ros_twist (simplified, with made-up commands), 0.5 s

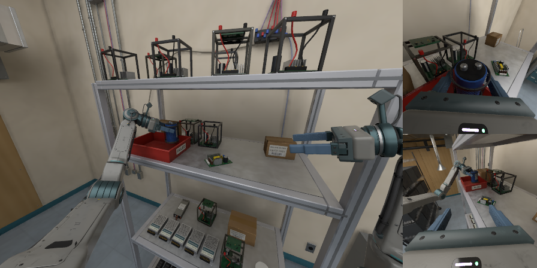R 556 -67 1545, 24 93 -27, 97 -25 0, 90. L 747 480 1473, 61 -70 -38, -75 -66 1, 79. Camera 143 39 1679, 88 37 -31, 39 -92 0

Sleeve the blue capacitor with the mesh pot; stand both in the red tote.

right_twist: {linear: {x: 0.000, y: 0.000, z: 0.000}, angular: {x: 0.00, y: 0.00, z: 0.00}}
right_gripper: {position: 0.090}
left_twist: {linear: {x: 0.003, y: -0.001, z: -0.102}, angular: {x: 0.00, y: 0.00, z: 0.00}}
left_gripper: {position: 0.069}
